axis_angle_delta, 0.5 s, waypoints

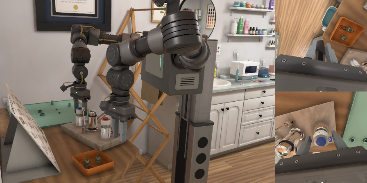R 475 -118 102, 0 0 -100, 43 -90 0, 62. L 409 359 161, 0 0 -100, 43 -90 0, 28. Base. Camera 663 1221 550, -34 -91 -24, -94 34 3

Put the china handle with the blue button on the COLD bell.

right position: 0.1 0.0 3.4
left position: 0.0 0.0 0.0; gripper: 2.8
